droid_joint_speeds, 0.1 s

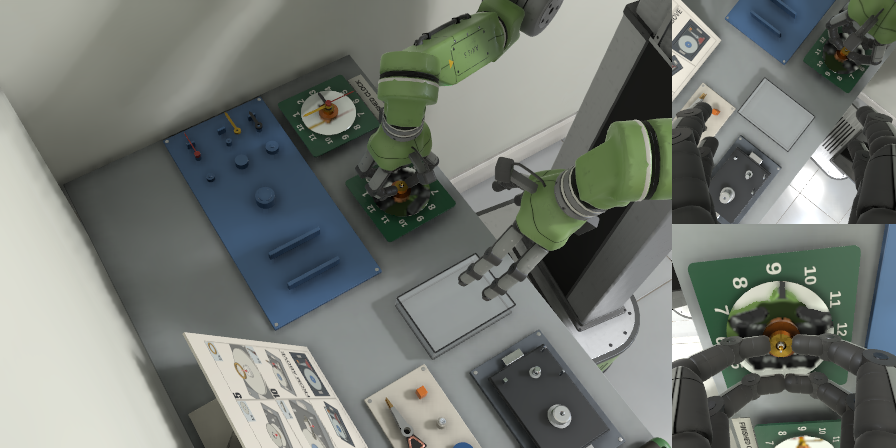R joints -25 -9 12 106 126 140 146, 371 -59 34, 1 0 -100, 100 9 1, 14, tips 18 -17 130, 18 13 130, -18 7 127, -18 -6 127. L joints 11 -38 43 129 130 162 154, 346 164 212, 31 -29 -91, -71 -70 -2, 126, tips 18 74 147, 18 -74 147, -18 -74 147, -18 74 147. Torso joints 783. Base. Camera 718 499 1054, -20 -45 -87, -92 39 1

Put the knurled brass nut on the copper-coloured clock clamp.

[0.00, -0.01, -0.02, 0.03, 0.00, 0.01, 0.23, 1.00, 0.000, 0.000, 0.000, 0.000, 0.000, 0.000, 0.000, 0.000, 0.000, 0.000, 0.000, 0.000, 0.00, 0.00, 0.00, 0.01, 0.00, 0.00, 0.00, 0.00, 0.000, 0.000, 0.000, 0.000, 0.000, 0.000, 0.000, 0.000, 0.000, 0.000, 0.000, 0.000, 0.000, 0.000, 0.000, 0.00]
